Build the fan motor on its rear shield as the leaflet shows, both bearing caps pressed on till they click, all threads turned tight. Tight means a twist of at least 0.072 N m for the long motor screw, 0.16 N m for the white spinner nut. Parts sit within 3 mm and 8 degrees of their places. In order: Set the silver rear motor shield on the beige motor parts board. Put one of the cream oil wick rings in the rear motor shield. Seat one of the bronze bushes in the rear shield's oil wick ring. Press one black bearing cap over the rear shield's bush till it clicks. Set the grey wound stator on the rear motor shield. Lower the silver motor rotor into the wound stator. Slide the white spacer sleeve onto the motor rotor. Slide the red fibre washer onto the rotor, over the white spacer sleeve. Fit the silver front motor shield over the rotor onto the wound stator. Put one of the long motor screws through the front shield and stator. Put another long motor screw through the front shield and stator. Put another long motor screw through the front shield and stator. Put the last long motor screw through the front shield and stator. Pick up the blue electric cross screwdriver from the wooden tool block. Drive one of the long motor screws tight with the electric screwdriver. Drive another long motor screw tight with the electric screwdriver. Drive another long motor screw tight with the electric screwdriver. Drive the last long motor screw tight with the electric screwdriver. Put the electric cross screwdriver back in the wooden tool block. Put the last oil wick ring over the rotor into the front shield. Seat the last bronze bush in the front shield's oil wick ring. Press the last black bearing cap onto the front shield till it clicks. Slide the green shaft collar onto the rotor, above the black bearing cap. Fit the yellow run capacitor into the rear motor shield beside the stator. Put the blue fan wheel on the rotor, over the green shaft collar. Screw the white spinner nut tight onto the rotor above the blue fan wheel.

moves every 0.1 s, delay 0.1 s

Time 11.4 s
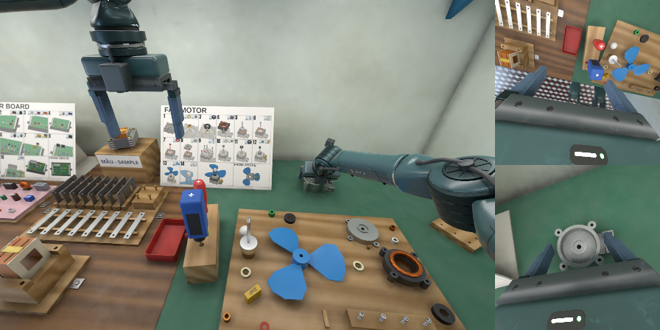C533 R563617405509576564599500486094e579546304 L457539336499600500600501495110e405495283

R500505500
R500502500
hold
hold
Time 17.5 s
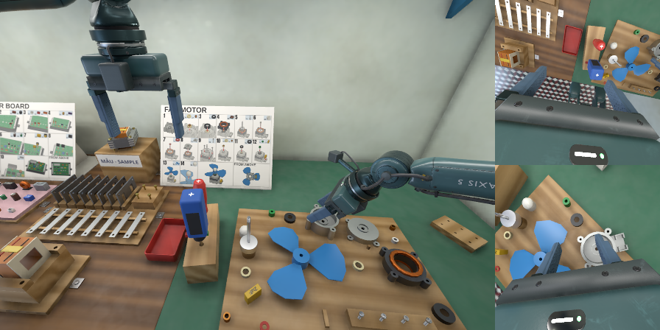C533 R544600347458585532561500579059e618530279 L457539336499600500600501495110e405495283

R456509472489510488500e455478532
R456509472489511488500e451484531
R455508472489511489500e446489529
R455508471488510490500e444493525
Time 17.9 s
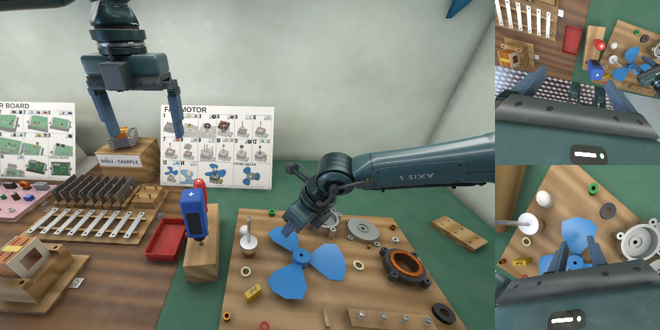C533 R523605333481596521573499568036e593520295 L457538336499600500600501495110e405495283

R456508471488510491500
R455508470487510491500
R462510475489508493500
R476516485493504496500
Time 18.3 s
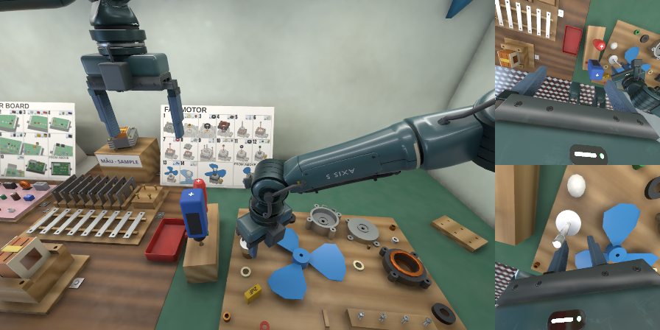C533 R507608322496600507582499558036e574520302 L457538336499600500600501495110e405495283

R491518494
R498514499499501500500
R500507500
hold
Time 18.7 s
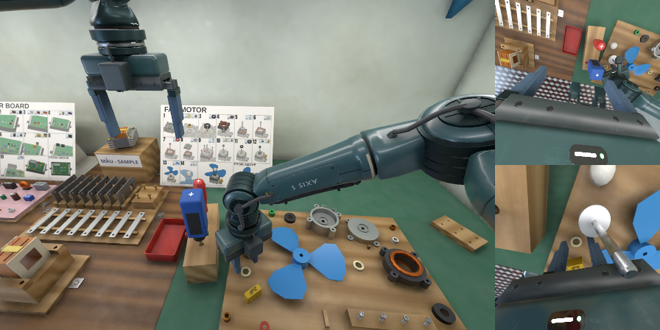C533 R500614318500600500584500554036e566525304 L457538336499600500600501495110e405495283

hold
R500500500
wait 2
R500502497
R500505495
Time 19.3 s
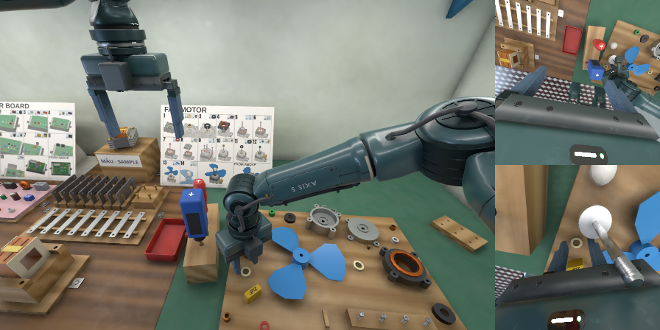C533 R500615318500600500584500554036e566525304 L457538336499600500600501495110e405495283

R500508496
R500509498
R500507499
R500504500
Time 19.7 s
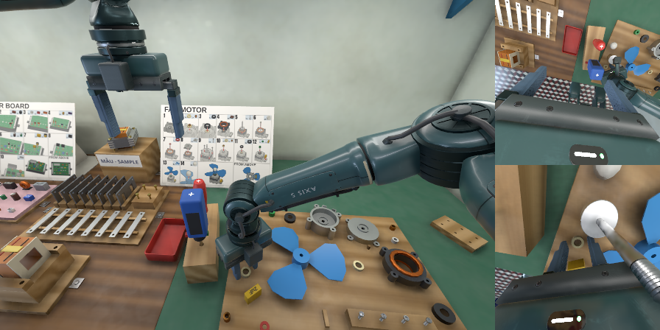C533 R500618316500600500584500554036e565527305 L457538336499600500600501495110e405495283

R500502501
hold
R500500500
R500500500500500500479
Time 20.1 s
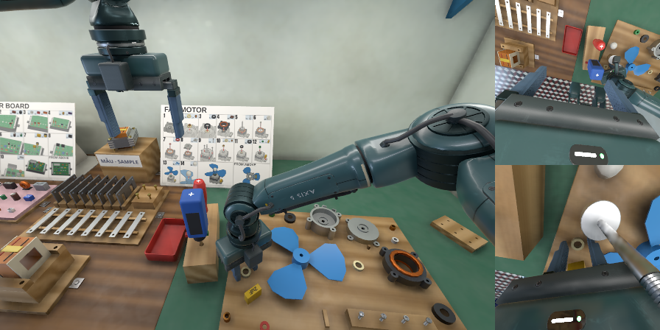C533 R500619316500600500584500554036e565528305 L457538336499600500600501495110e405495283

hold
hold
hold
hold
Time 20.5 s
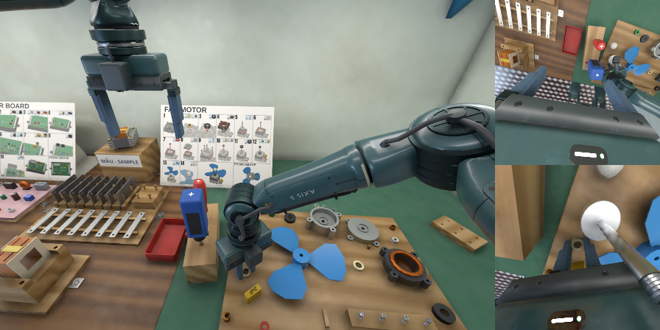C533 R500619316500600500584500554023e565528305 L457538336499600500600501495110e405495283

hold
R500490499500500500490
R502481501
R514480509
R528483517
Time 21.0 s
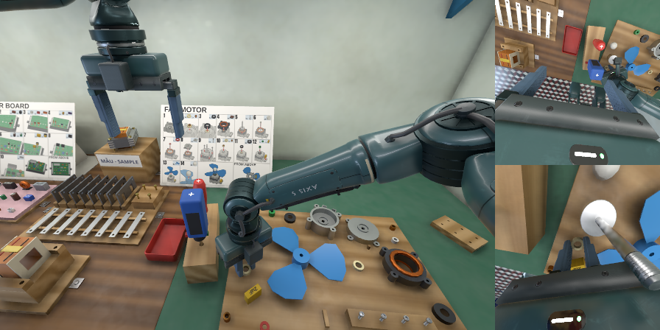C533 R501614317500600500584500554022e568524304 L457538336499600500600501495110e405495283

R538487524e531492493
R543490527e531494492
R544491529
R545492529
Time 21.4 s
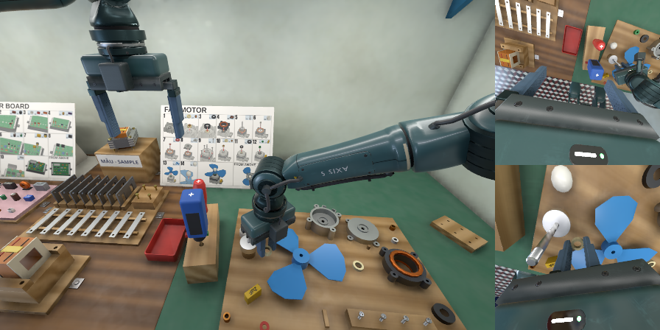C533 R515609326500600500584500554022e579522301 L457539336499600500600501495110e405495283

R545492528
R544491528
R545491529500500500500
R545492529
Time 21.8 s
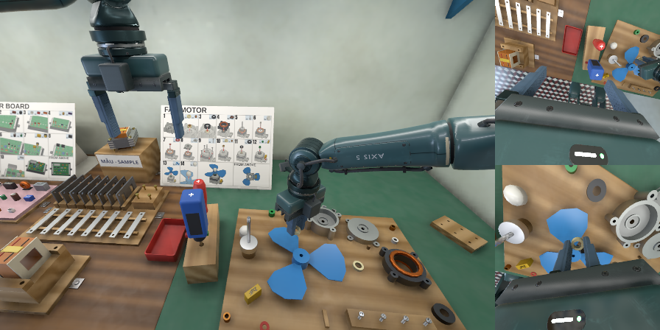C533 R537605341500600500584500554022e593523296 L457539336499600500600501495110e405495283

R543493528
R540494526500500500500
R527504518
R512514508
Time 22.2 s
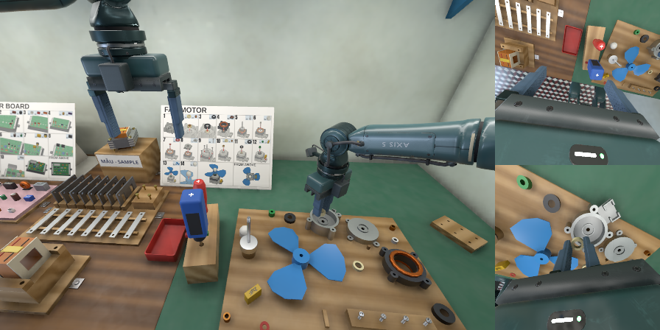C533 R553603351500600500584500554022e597525294 L457539336499600500600501495110e405495283

R503514503
R501508501
R500504500
hold
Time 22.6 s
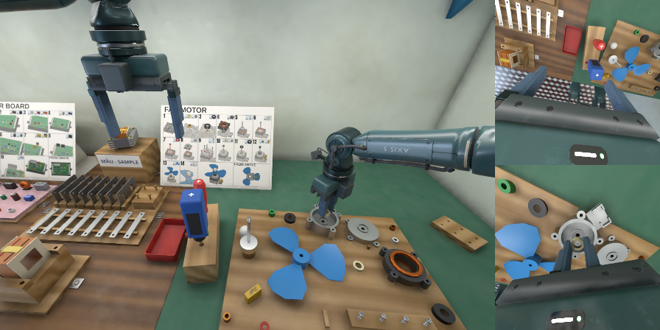C533 R557608353500600500584500554022e598528295 L457539336499600500600501495110e405495283

hold
hold
hold
R499504501502500501500
R499508501504500503500
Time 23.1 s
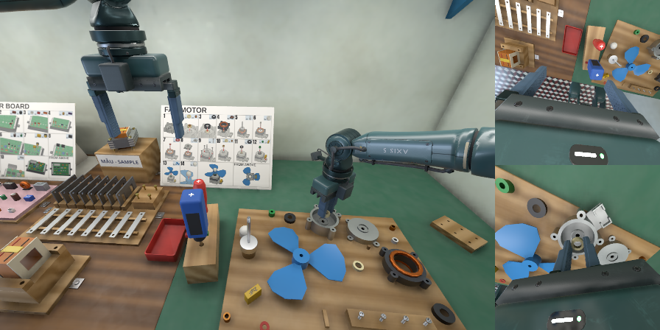C533 R556609354500600501584500554022e598529295 L457539336499600500600501495110e405495283

R500512502505500504500e507502496
R500513503506499504500
R499511503506500503500
R500508500505500503500
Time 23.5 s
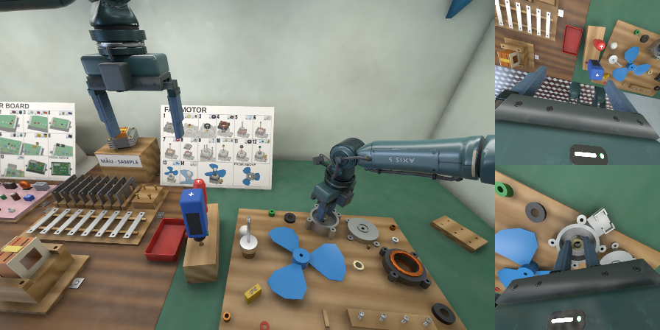C533 R556613354494599509584500554022e601530293 L457539336499600500600501495110e405495283

R501504498
R502501497500500500500
R502501498496500497500
R500501500492500495500
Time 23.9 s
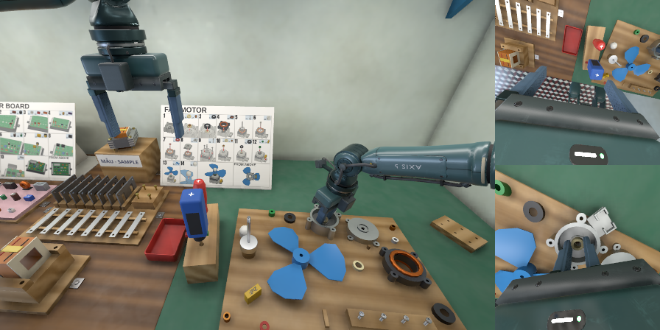C533 R556614354493599511584500554022e602530292 L457538336499600500600501495110e405495283

R499501501492500495500
R499501501494500496500
R499500500497500498500
R499500500
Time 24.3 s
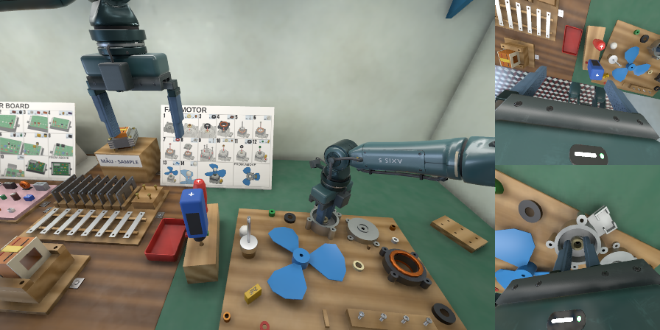C533 R556615354500600501584500554022e597531296 L457538336499600500600501495110e405495283

hold
hold
R500500500500500500511
hold
hold
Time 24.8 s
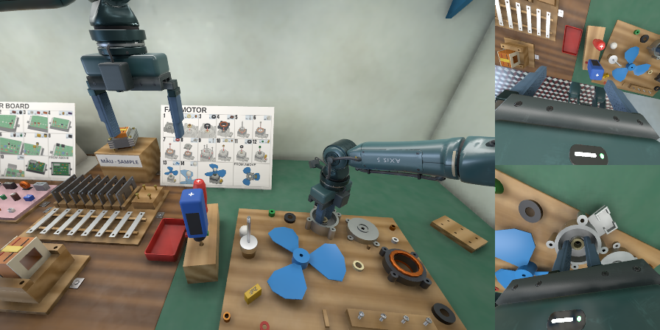C533 R556615354500600500584500555029e596531296 L457538336499600500600501495110e405495283

hold
R500495500
R500486500
R498480496500500500495
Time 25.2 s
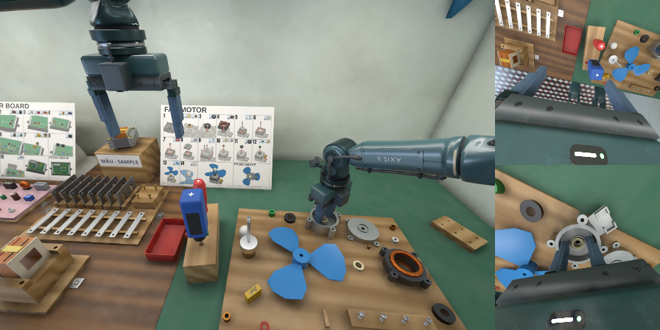C533 R556612354500600500584500555033e596530296 L457539336499600500600501495110e405495283

R494479488500498500500
R488484476500496500500
R483493464499494500500
R479500456499492500500
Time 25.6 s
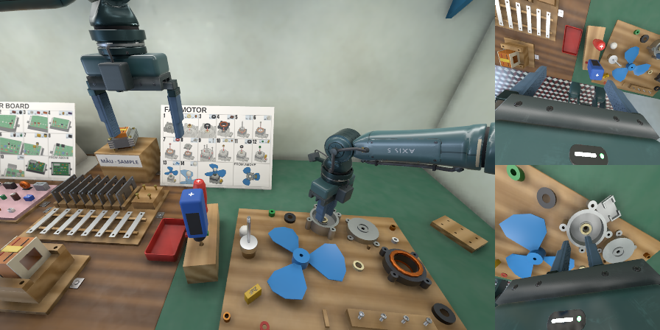C533 R551606344500600500581500559028e600525293 L457539336499600500600501495110e405495283

R477501454500492500500e506489493
R476501456500492500500e501489496
R474501458499492499500
R471501461499492500500
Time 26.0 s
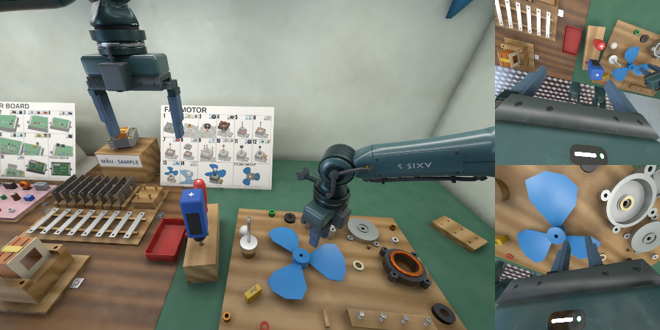C533 R541606325500600500573499569028e601520291 L457539336499600500600501495110e405495283

R468501464500492500500
R465502467500491500500
R462502470500491500500
R459502474500492500500
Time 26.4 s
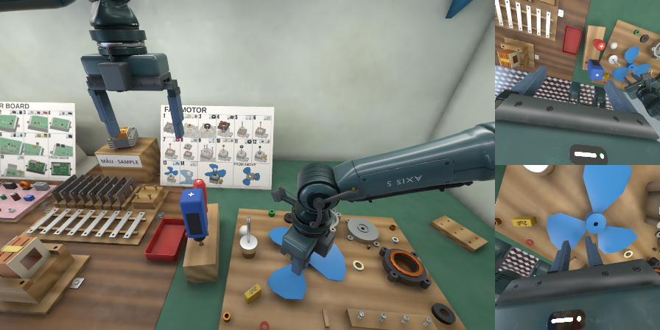C533 R526606310500600501563499577028e592519295 L457539336499600500600501495110e405495283

R457502477499492500500e461497515
R454502480499492500500
R452501482500492500500
R452502482500492500500
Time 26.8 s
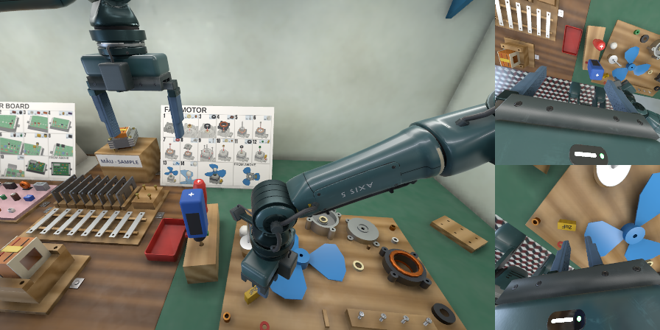C533 R507607301500600500553500585028e574518301 L457539336499600500600501495110e405495283

R453503483500492500500
R462508486500494501500
R479515493500497501500
R493516498
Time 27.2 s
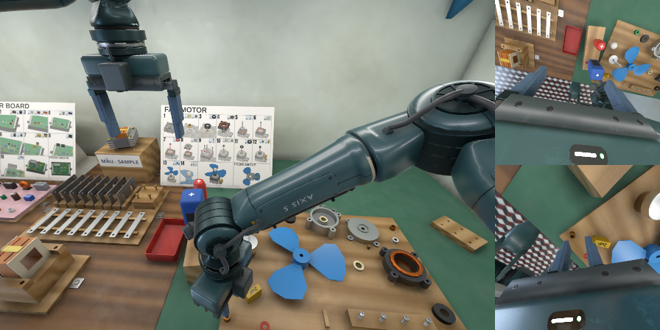C533 R492609295500600500546500589028e560521304 L457539336499600500600501495110e405495283

R499512500
R501506500
R501502500500499500500
hold
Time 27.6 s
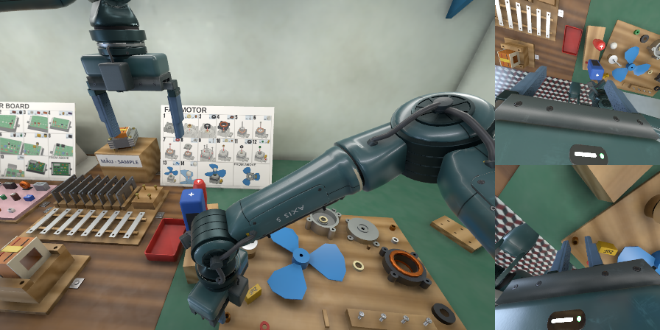C533 R491614295500600500546500589028e557524304 L457539336499600500600501495110e405495283

R500500501
hold
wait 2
R500501498
R500503496
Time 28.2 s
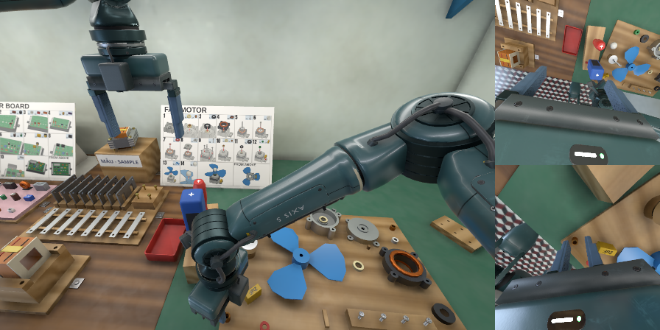C533 R491614295500600500545500589028e557524304 L457539336499600500600501495110e405495283

R500507495
R500509496
R500509498
R501508499
